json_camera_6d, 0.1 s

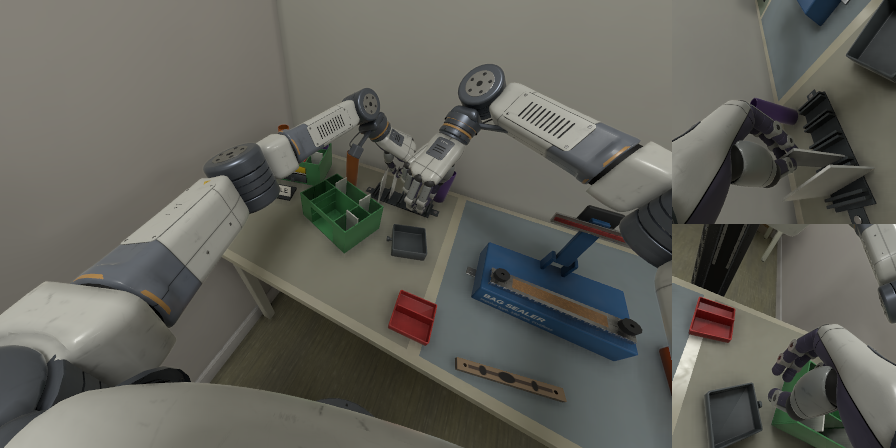R 185 -44 517, -3 67 74, -76 46 -45, 14, tips 15 33 125, 23 61 125, 6 62 126, -10 40 66, -22 39 60. L 178 -154 701, 15 39 91, -93 -24 26, 0, tips 15 -41 124, 24 -54 126, 7 -56 125, -9 -40 59, -21 -39 53. Base. Head 14 49. Camera 534, 0 -66 -75
{"right": {"position": [0.185, -0.044, 0.517], "rotation": [0.645, 0.579, -0.499, -0.763, 0.462, -0.452], "gripper": 0.014, "thumb": [0.015, 0.033, 0.125], "index": [0.023, 0.061, 0.125], "middle": [0.006, 0.062, 0.126], "ring": [-0.010, 0.040, 0.066], "little": [-0.022, 0.039, 0.060]}, "left": {"position": [0.178, -0.154, 0.701], "rotation": [-0.321, 0.890, -0.325, -0.935, -0.242, 0.261], "gripper": 0.000, "thumb": [0.015, -0.041, 0.124], "index": [0.024, -0.054, 0.126], "middle": [0.007, -0.056, 0.125], "ring": [-0.009, -0.040, 0.059], "little": [-0.021, -0.039, 0.053]}, "base": [0.000, 0.000, 0.000], "head": [0.240, 0.851]}

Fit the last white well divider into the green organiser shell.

{"right": {"position": [0.185, -0.044, 0.517], "rotation": [0.645, 0.579, -0.499, -0.763, 0.462, -0.451], "gripper": 0.014, "thumb": [0.015, 0.033, 0.125], "index": [0.023, 0.061, 0.125], "middle": [0.006, 0.062, 0.126], "ring": [-0.010, 0.040, 0.066], "little": [-0.021, 0.039, 0.060]}, "left": {"position": [0.176, -0.182, 0.668], "rotation": [-0.313, 0.892, -0.326, -0.938, -0.236, 0.255], "gripper": 0.000, "thumb": [0.017, -0.056, 0.119], "index": [0.022, -0.046, 0.123], "middle": [0.006, -0.051, 0.123], "ring": [-0.010, -0.040, 0.058], "little": [-0.021, -0.039, 0.053]}, "base": [0.000, 0.000, 0.000], "head": [0.238, 0.851]}
